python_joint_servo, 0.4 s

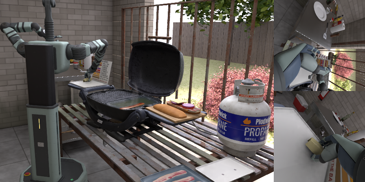R joints 104 23 35 81 -1 -13 -72, 584 -86 278, 2 9 -100, 57 82 8, 34, tips 13 17 104, 18 61 105, 4 66 105, -10 61 102. L joints 148 55 75 140 60 12 113, 466 116 658, 68 -73 1, -48 -43 77, 39, tips 12 -4 104, 13 -74 105, 6 -37 62, -8 -34 55. Torso joints 782. Base. Camera -1741 -946 772, 96 16 -24, 17 -99 2
right.servo_j([1.822, 0.395, 0.611, 1.412, -0.012, -0.220, -1.250])
right.gripper.move(0.034)
right.move_thumb(0.013, 0.017, 0.104)
right.move_index(0.018, 0.061, 0.105)
right.move_middle(0.004, 0.066, 0.105)
right.move_ring(-0.010, 0.061, 0.102)
left.servo_j([2.583, 0.952, 1.310, 2.438, 1.055, 0.212, 1.979])
left.gripper.move(0.039)
left.move_thumb(0.012, -0.004, 0.104)
left.move_index(0.013, -0.074, 0.105)
left.move_middle(0.006, -0.037, 0.062)
left.move_ring(-0.008, -0.034, 0.055)
torso.move(0.782)
base.move(0.000, 0.000, 0.000)

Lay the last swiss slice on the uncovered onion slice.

right.gripper.move(0.028)
right.move_thumb(0.013, 0.021, 0.104)
right.move_index(0.018, 0.058, 0.105)
right.move_middle(0.003, 0.063, 0.105)
right.move_ring(-0.010, 0.057, 0.102)
left.move_thumb(0.012, -0.003, 0.105)
left.move_index(0.013, -0.075, 0.105)
